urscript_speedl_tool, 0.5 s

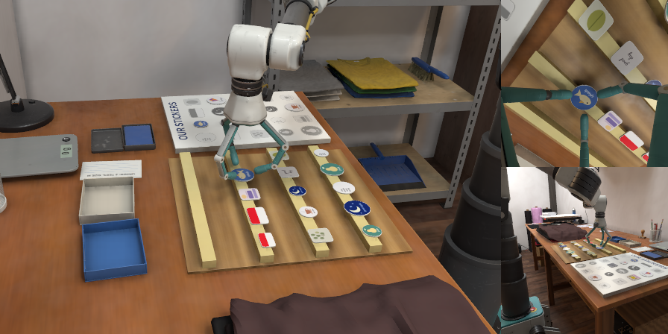R 15 625 1023, 0 100 0, 45 0 -89, 48, tips 0 -30 167, 27 15 167, -26 15 167. Base. Camera 636, 3 50 87, 100 -6 0

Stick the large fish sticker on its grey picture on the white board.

speedl(in_tool([0.001, -0.001, 0.015, 0.00, 0.00, 0.00]), a=5)
rq_move(187)
set_thumb([0.000, 0.003, -0.001])
set_index([-0.006, -0.003, -0.001])
set_middle([0.004, -0.001, -0.002])
set_base([0.000, 0.000, 0.000])
